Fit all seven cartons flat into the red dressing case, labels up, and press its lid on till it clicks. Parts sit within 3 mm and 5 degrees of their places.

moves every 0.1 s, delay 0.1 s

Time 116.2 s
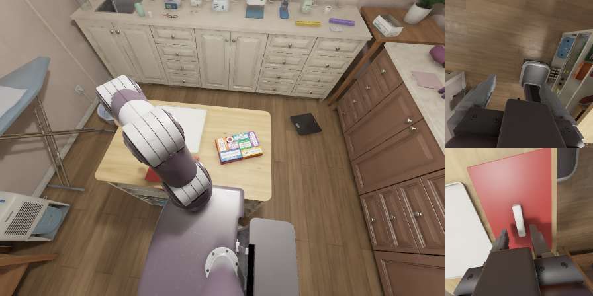C561 R431700336500600500485500401047e440574326 L378661175501600500513500599094e416546183 E417562

hold
R502500500
hold
hold
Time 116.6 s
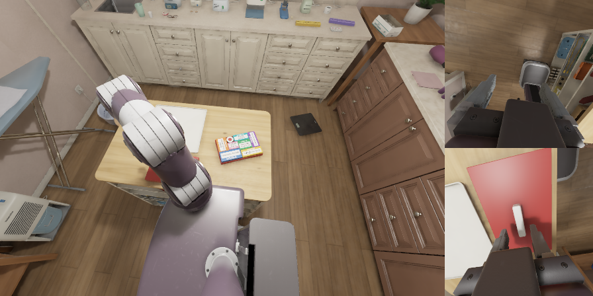C561 R431700336500600500485500401047e440574326 L378661175501600500513500599094e416546183 E417562

hold
R506506497500500500493e503506498 Le499500500
R510513495500500500487e506513498 Le498500500
R508519495e504519499 Le498500500
R504522498500500500496e501522500 Le498500500
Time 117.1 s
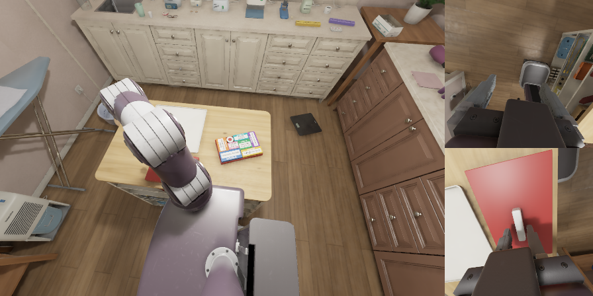C561 R433703335500600500485500401034e442577326 L378661175501600500513500599094e416546183 E417562

R501518500e501519499 Le498500500
R501512500
hold
hold
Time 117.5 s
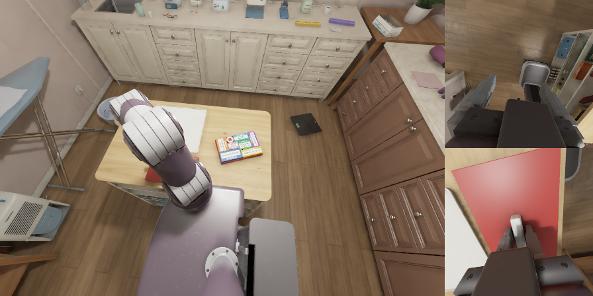C561 R434711335500600500485500401030e442584326 L378661175501600500513500599094e416546182 E417562

hold
R501500499501500501470
hold
R501499500500500500500
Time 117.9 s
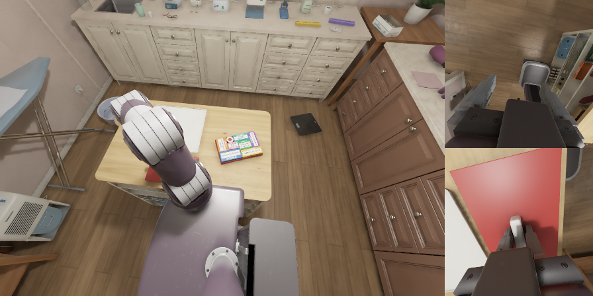C561 R434711335500600500485500401022e442585326 L378661175501600500513500599094e416546183 E417562

hold
hold
hold
hold
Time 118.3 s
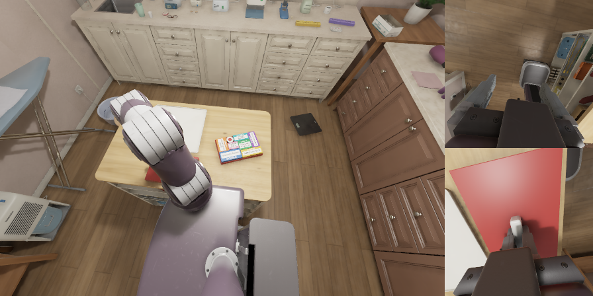C561 R434711335500600500486500401018e442585326 L378661175501600500513500599094e415546182 E417562

R501489500
R503478502e511482490
R511470512500498500500e521476492
R523469521500495500500e526476502 Le500499500
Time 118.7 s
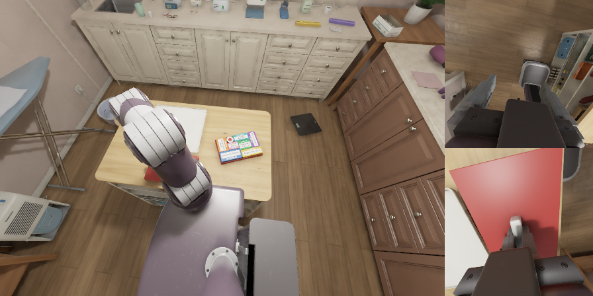C561 R435705335500600500486500401018e447578324 L378661175501600500513500599094e416545182 E417562

R534478531500494500500
R543489536500494499500
R549496534500494499500
R552499530501494499500
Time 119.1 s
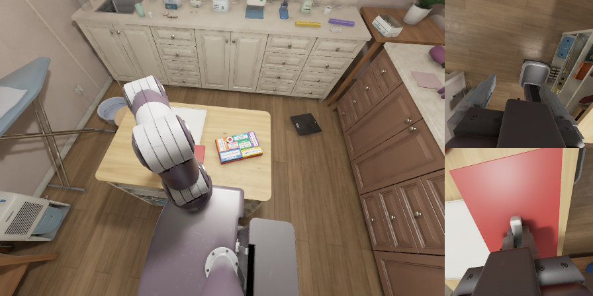C561 R446698347499600500493500400017e456574329 L378662175501600500513500599094e415546183 E417562

R554499525501494499500
R557499520501494499500
R559499514501494499500
R559499510501494499500
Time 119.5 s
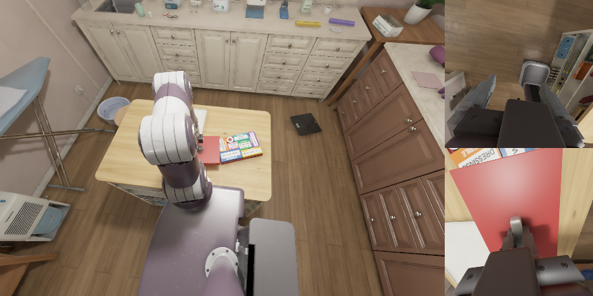C561 R471699358499600500504500400017e475575335 L378661175501600500513500599094e415546182 E417562

R560499505500494498500
R560499500500495498500
R560498495500495499500
R559499491500494499500
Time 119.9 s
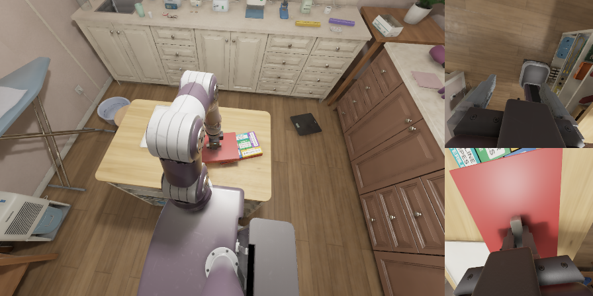C561 R491698360499600500511500401017e487576335 L378661175501600500513500599094e415546182 E417562

R558499487500495498500
R554499483500495498500
R546500482500495499500
R537501483
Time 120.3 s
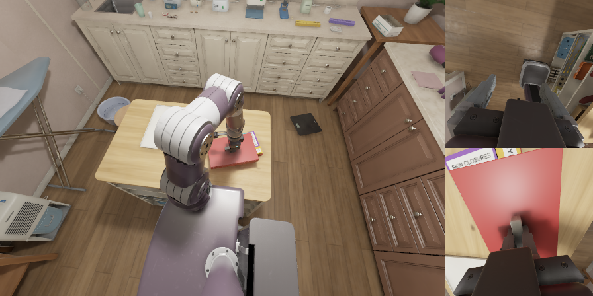C561 R517698355499600501520501402017e505577330 L377661175501600500513500599094e415546182 E417562

R524502488499498499500
R513503493
R505502497500499499500
hold
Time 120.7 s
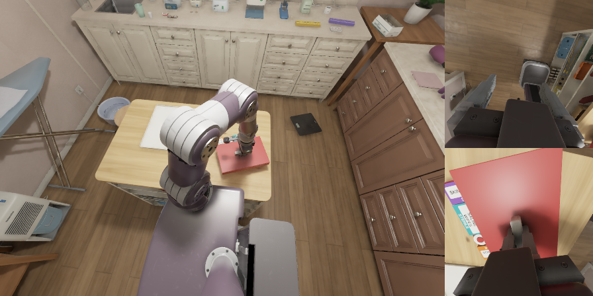C561 R525700351499600500522500403017e509578328 L377661175501600500513500599094e415546182 E417562

hold
hold
hold
R498499508
R496499518
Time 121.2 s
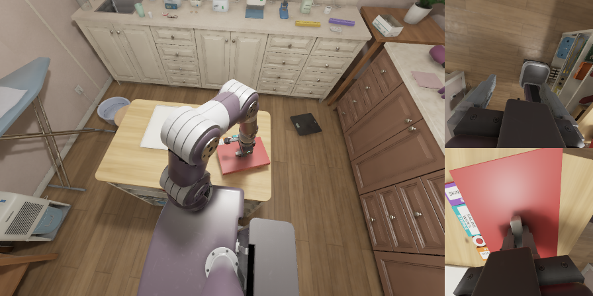C561 R526700351500600500523500403017e509578328 L377661175501600500513500599094e415546182 E417562

R494499530
R492500536500499501500
R492506533
R494513525
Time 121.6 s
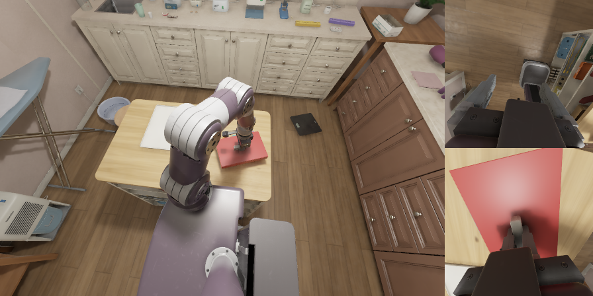C561 R523700364500600499524500403017e506583336 L378661175501600500513500599094e415546182 E417562

R497515513
R500513503
R500507499
hold
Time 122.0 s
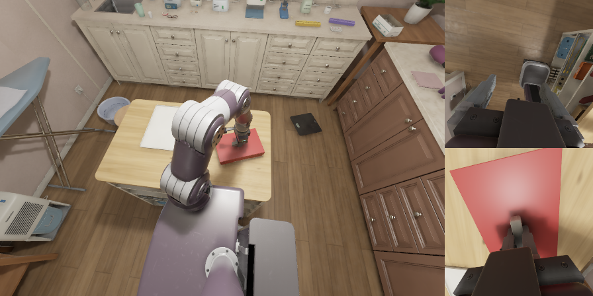C561 R522706369499600500524500403018e506588339 L377661175501600500513500599094e415546182 E417562

hold
hold
hold
R500500500
R500502500
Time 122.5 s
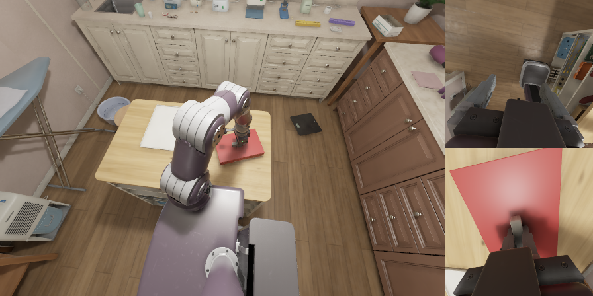C561 R522707369500600500524500403017e506588339 L378661175501600500513500599094e415546182 E417562

R500504499
R500505499
R500505499
R500507499
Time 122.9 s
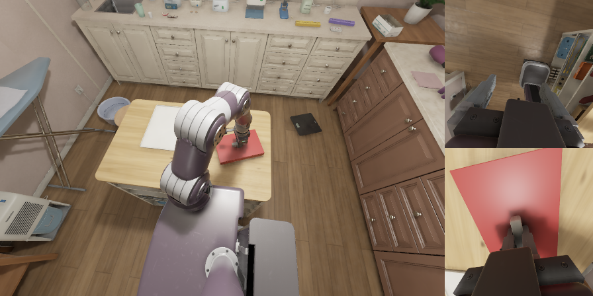C561 R522708369499600499524500403017e507590340 L378662175501600500513500599094e415546183 E417562

R500509499
R500511499
R500513499
R500514499
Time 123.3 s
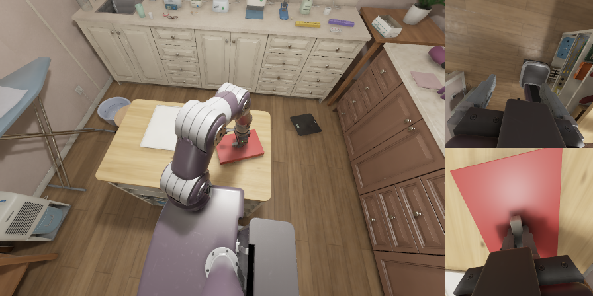C561 R523709370499600500524500403018e507591341 L378662176501600500513500599094e415546183 E417562

R500516499
R501501502
hold
hold
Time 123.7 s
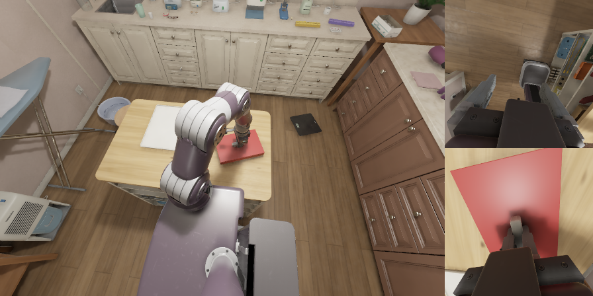C561 R523708369500600500524500403018e507590341 L378662175501600500513500599094e415546183 E417562

hold
hold
hold
R500498501
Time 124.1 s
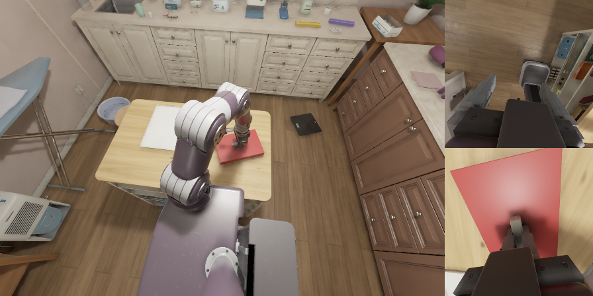C561 R523709370500600499524500403017e507590341 L378661176501600500513500599094e415546183 E417562

R500496500
hold
hold
hold
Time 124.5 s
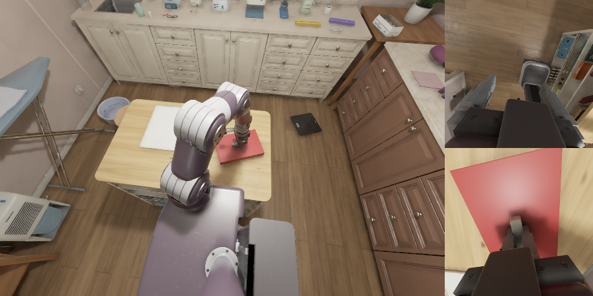C561 R522708369500600500524500403017e506589339 L377661175500600500513500599094e415546182 E417562

hold
hold
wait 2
R499498499500500500523
hold
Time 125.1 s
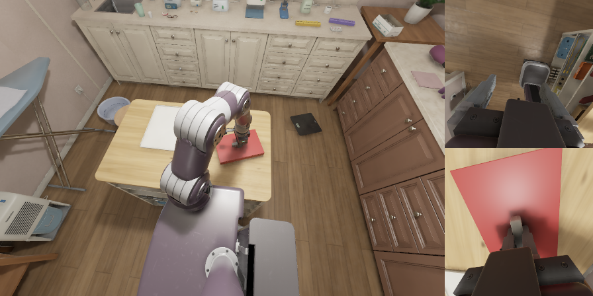C561 R522708369500600500524500403017e506589339 L377661175500600500513500599094e415546182 E417562

hold
hold
R500499499
R500492499
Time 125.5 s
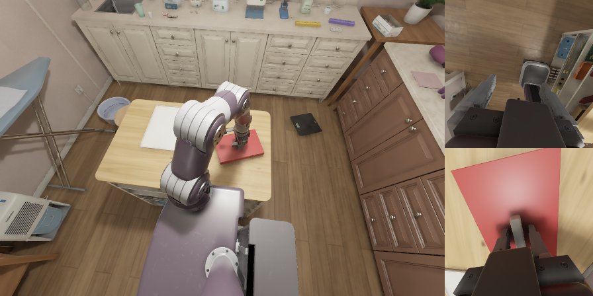C561 R522708369500600500524500403040e506589340 L378661175501600500513500599094e415546183 E417562

R500483499
R499472498
R498463496
R495459490
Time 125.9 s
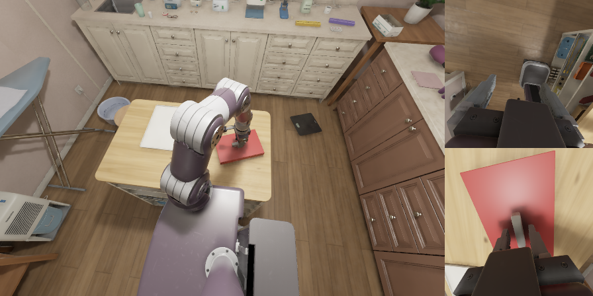C561 R522699369500600500524500403040e504580336 L377661175500600500513500599094e415546182 E417562

R491462482
R487475475
R485490473
R487498478
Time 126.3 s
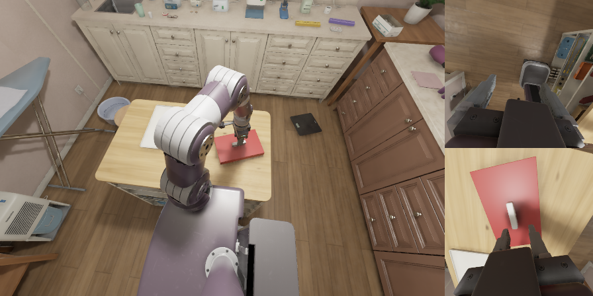C561 R518687361500600500524500403040e501569329 L378661175500600500513500599094e415546183 E417562

R491500485
R496500492
hold
hold
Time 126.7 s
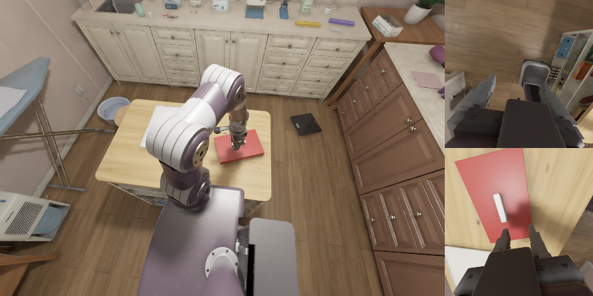C561 R515687356500600500524500403040e499567328 L378661175501600500513500599094e415546182 E417562

hold
hold
hold
hold
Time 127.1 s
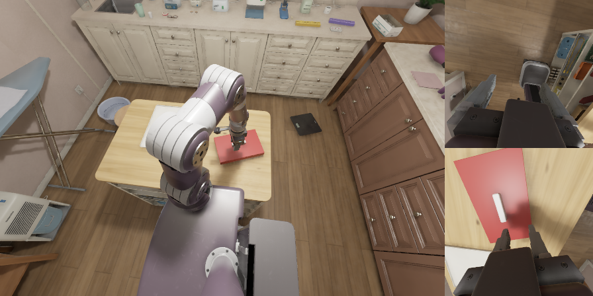C561 R515687356500600500524500403040e499567328 L378661175501600500513500599094e415546182 E417562

hold
hold
hold
hold
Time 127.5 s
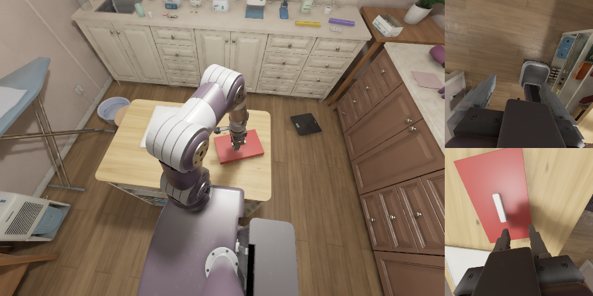C561 R515687356500600500524500403040e499567328 L378661175501600500513500599094e415546182 E417562

done
